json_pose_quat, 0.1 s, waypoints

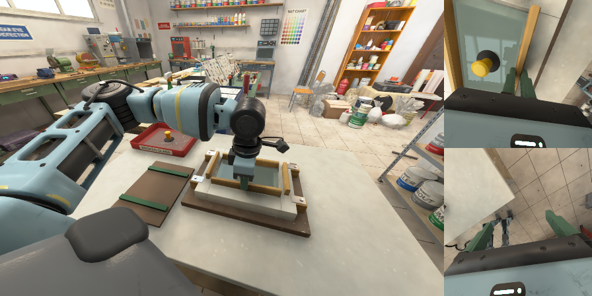R 429 -350 197, 0 0 -100, 0 -100 0, 110. L 474 164 82, 3 -4 -100, -94 -34 -2, 12. Base. Camera 195 50 423, 66 46 -59, 57 -82 0
{"right": {"position": [0.429, -0.350, 0.197], "rotation": [0.000, -1.000, 0.001, 0.000], "gripper": 0.110}, "left": {"position": [0.474, 0.164, 0.082], "rotation": [0.007, 0.819, -0.574, 0.023], "gripper": 0.012}, "base": [0.000, 0.000, 0.000]}

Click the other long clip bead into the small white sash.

{"left": {"position": [0.472, 0.163, 0.077], "rotation": [0.000, 0.819, -0.574, 0.003], "gripper": 0.000}}
